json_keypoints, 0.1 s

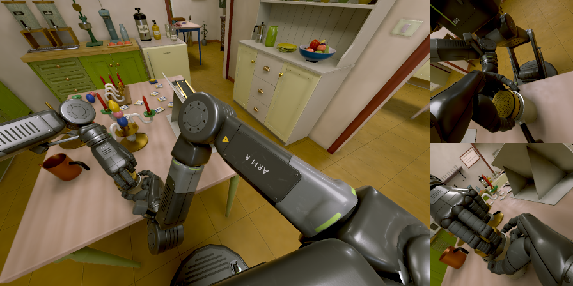R 389 170 89, 54 80 -24, 83 -56 0, 44, tips 15 6 124, 15 84 126, 6 45 63, -10 43 56, -22 42 50. L 393 184 120, 1 -5 -100, 85 52 -2, 58, tips 15 -6 124, 24 -79 125, 6 -79 125, -10 -43 56, -22 -41 51. Base. Camera 82 -21 541, 66 -21 -72, -29 -96 1
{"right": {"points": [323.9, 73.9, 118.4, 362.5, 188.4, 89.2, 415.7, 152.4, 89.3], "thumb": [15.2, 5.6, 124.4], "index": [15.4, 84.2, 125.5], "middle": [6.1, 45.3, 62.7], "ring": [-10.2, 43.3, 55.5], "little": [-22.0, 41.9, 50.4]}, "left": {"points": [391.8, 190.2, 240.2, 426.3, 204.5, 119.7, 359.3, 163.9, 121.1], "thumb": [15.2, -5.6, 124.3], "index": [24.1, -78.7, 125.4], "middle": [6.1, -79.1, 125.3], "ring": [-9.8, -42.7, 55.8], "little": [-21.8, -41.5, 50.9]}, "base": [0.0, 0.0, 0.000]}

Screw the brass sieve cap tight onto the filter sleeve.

{"right": {"points": [324.4, 73.5, 118.5, 369.2, 183.7, 89.3, 409.8, 156.3, 89.4], "thumb": [17.0, 28.7, 122.4], "index": [17.0, 64.1, 123.3], "middle": [6.1, 44.5, 62.5], "ring": [-10.4, 42.7, 55.8], "little": [-21.6, 41.9, 50.4]}, "left": {"points": [393.9, 191.3, 236.2, 424.2, 187.6, 115.9, 360.8, 185.1, 116.8], "thumb": [16.5, -27.5, 123.0], "index": [22.8, -68.0, 124.4], "middle": [6.2, -67.4, 122.5], "ring": [-9.9, -42.8, 55.4], "little": [-21.2, -41.1, 51.5]}, "base": [0.0, 0.2, 0.000]}
